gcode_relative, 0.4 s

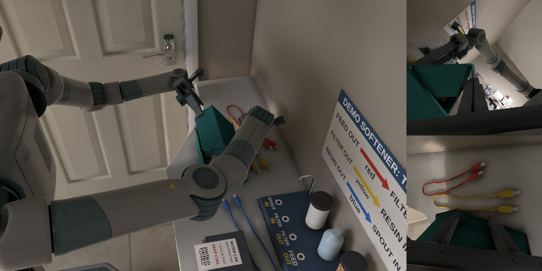R 695 249 54, 0 47 -88, 1 -88 -47, 72. L 559 322 163, 15 -99 9, -51 0 86, 2. Base. Camera 396 -635 978, 13 72 -68, 98 -18 0

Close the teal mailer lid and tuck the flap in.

T1 G91 G1 X0.0 Y0.0 Z0.0 A0.0 B0.0 C0.0 S72.3
T2 G91 G1 X-4.4 Y0.1 Z18.0 A0.1 B22.1 C0.0 S0.0
